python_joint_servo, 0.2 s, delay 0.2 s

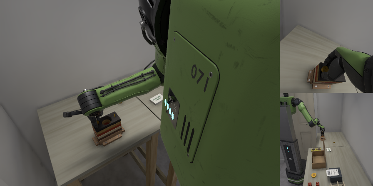R joints -24 38 114 -95 105, 281 -425 126, 0 2 -100, -1 -100 -2, 18, tips 15 30 124, 23 63 125, 6 63 125, -10 43 56. Torso joints 931. Base. Camera 195 112 686, -16 -77 -62, -98 22 -2
arm.servo_j([-0.414, 0.667, 1.994, -1.664, 1.831])
arm.gripper.move(0.018)
arm.move_thumb(0.015, 0.030, 0.124)
arm.move_index(0.023, 0.063, 0.125)
arm.move_middle(0.006, 0.063, 0.125)
arm.move_ring(-0.010, 0.043, 0.056)
torso.move(0.931)
base.move(0.000, 0.000, 0.000)

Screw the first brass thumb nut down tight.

arm.servo_j([-0.259, 0.590, 1.890, -1.914, 2.054])
arm.gripper.move(0.020)
arm.move_thumb(0.015, 0.028, 0.124)
arm.move_index(0.023, 0.064, 0.125)
arm.move_middle(0.006, 0.065, 0.125)
arm.move_ring(-0.010, 0.043, 0.055)
